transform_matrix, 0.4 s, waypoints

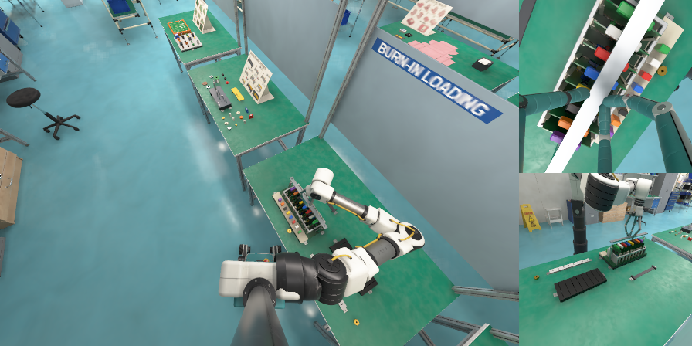R 395 -262 196, -4 5 -100, -49 87 6, 12, tips 0 -29 198, 4 1 200, -4 1 199. Base. Camera 40 -8 1197, 47 2 -88, 3 -100 -1
matrix: -0.873 -0.486 -0.035 0.395 -0.487 0.872 0.049 -0.262 0.007 0.060 -0.998 0.196; gripper: 0.012; thumb: 0.000 -0.029 0.198; index: 0.004 0.001 0.200; middle: -0.004 0.001 0.199
base: 0.000 0.000 0.000

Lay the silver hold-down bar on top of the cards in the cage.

matrix: -0.873 -0.486 -0.036 0.395 -0.487 0.872 0.052 -0.261 0.006 0.063 -0.998 0.191; gripper: 0.026; thumb: 0.000 -0.015 0.195; index: -0.018 -0.011 0.188; middle: 0.019 -0.010 0.188
